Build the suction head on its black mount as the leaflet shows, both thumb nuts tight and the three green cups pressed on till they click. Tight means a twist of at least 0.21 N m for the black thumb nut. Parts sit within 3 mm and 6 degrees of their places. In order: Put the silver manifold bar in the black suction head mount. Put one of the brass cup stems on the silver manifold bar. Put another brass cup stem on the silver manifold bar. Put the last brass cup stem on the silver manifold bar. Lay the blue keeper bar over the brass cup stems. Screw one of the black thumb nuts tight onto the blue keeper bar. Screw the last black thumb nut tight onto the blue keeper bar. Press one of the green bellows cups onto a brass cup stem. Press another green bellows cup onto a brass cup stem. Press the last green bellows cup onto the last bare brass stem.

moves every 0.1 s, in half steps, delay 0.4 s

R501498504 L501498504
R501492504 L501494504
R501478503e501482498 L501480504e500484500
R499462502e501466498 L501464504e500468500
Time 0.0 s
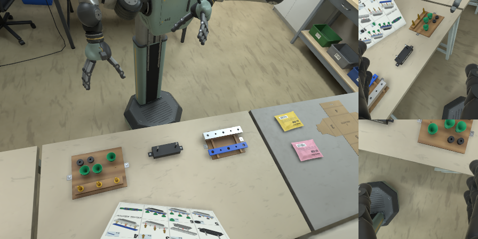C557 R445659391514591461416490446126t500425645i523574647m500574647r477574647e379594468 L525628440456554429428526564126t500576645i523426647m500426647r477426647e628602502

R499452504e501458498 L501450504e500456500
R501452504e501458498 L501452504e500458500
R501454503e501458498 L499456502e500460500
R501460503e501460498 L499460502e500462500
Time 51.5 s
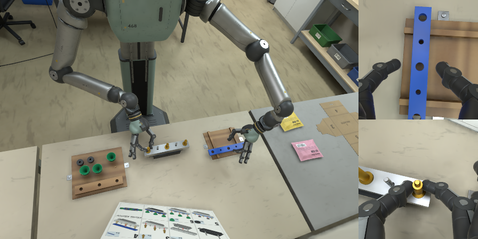C557 R493722348541565436417498444008t500486644i523578645m500511646r477584643e386688421 L599722359450584482474505596048t500533645i523398630m500468647r477398629e605634435

Rr500499501 L497550503t500498500m500502500
Rt500499500r500497502 L497542503t500494500m500506500
R497496501t500499500m500500499 L497524501t500491500m500509500
R497494501t500496500i500505498m500504500r500503498 L497510503t500489500m500511500
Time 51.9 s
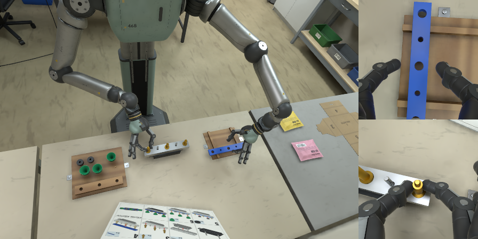C557 R493722349541565436417498444010t500485644i523578645m500513646r477584643e386688421 L600728359450584481473505596048t500533645i523398630m500468647r477398629e603636433

R499490502t500492500i500512494m500509500r500510493 Lt500496499m500505499
R499478502t500491500i500514492r500513491 Lt500490497i500503503m500514495r500504503
R497464501t500495500i500513492r500511493 Lt500483494i500506505m500525489r500506505
R484446497i500513491r500511491 Lt500478492m500531486r500506505
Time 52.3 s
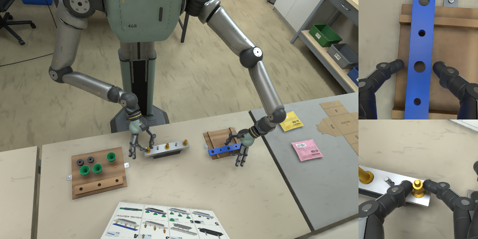C557 R493721348541565436417498444014t500483645i523578645m500514646r477583644e386688421 L600735359449584481473505596033t500526645i523398630m500476647r477398629e599640430

R469436492i500510493r500508493 Li500506505m500529487r500506505
R442446486i500507494r500504497 Li500506505m500529487r500506505
R426468483i500504497r500503498 Li500507505r500507505
R433484485r500504496e487504536 Lr500507504
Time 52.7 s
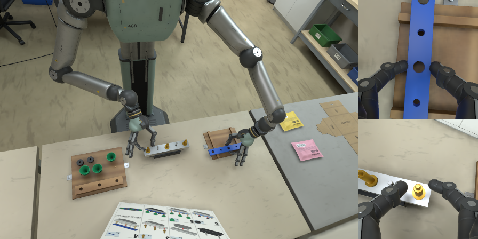C557 R492714348541565436417498444029t500476645i523595636m500522646r477597634e386688421 L600735359449584481473505596026t500523644i523402634m500480645r477402633e599640430

R457492491r500503497e491500514 Lr500507504
R477496495i500503497r500504496 Li500504503r500507504
Rr500504496 Li500505503r500507504
Li500504502r500507504
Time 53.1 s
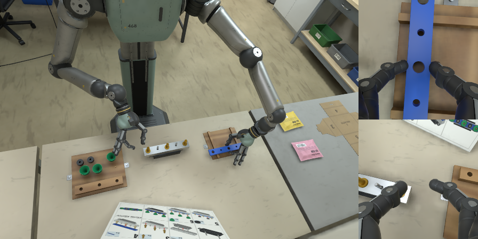C557 R479706344541565436417498444029t500476645i523600632m500523646r477599632e382689430 L600735359450584481473505596026t500523644i523410639m500480645r477410639e599640430

Ri500504497 Li500501500
Li500501500r500504502
Ri500503497 Li500503502
Ri500501499r500504496 Li500505502
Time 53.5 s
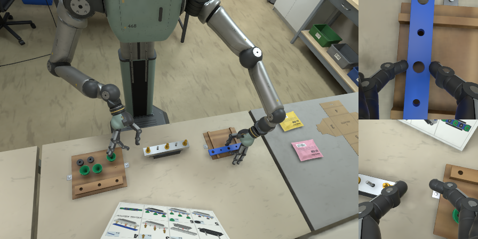C557 R476706344541565436417498444029t500476645i523600632m500523646r477599633e381689431 L600735359450584481473505596026t500523644i523415642m500480645r477418643e599640430

hold
hold
R492500500499494502500t500496500m500504500 L497484503i500503501r500501500
R484500497501486503500t500494500m500505500r500504496 L495468503
